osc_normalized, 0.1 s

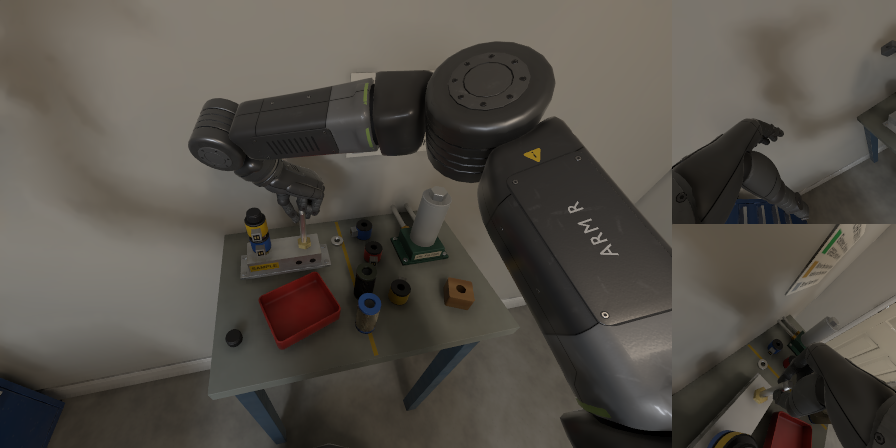R 539 -45 940, 0 0 -100, 24 -97 0, 1, tips 15 35 124, 16 58 126, 6 45 63, -10 43 56, -22 42 50. L 468 369 1188, 0 0 -100, -100 0 0, 96, tips 15 12 123, 21 -106 124, 4 -106 125, -13 -107 122, -28 -104 102. Base. Head -12 38. Camera 135 -16 1309, 69 -17 -70, -21 -98 3

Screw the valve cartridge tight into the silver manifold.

[0.003, 0.000, 0.001, -0.001, 0.000, 0.168, 0.99, -0.006, -0.034, 0.012, -0.006, 0.037, 0.015, 0.000, 0.000, 0.000, 0.000, 0.000, 0.000, 0.000, 0.000, 0.000, 0.000, 0.000, 0.000, 0.000, 0.000, 0.000, -1.00, 0.000, 0.000, 0.000, 0.000, 0.000, 0.000, 0.000, 0.000, 0.000, 0.000, 0.000, 0.000, 0.000, 0.000, 0.000, 0.000, 0.000, 0.000, 0.000, 0.000]
